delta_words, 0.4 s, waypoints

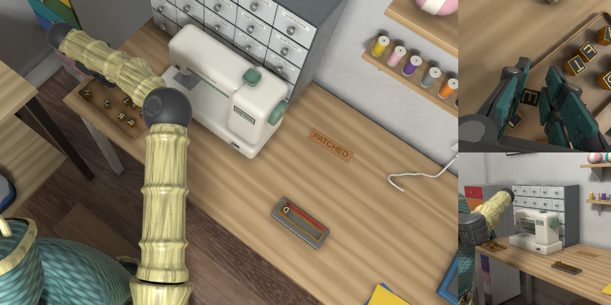R -320 1224 751, 45 89 -3, -8 0 -100, 23. Camera 1286, 5 93 37, 100 -6 0

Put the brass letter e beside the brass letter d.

R right 16 up 35 near 13 tipaway 0 close 9
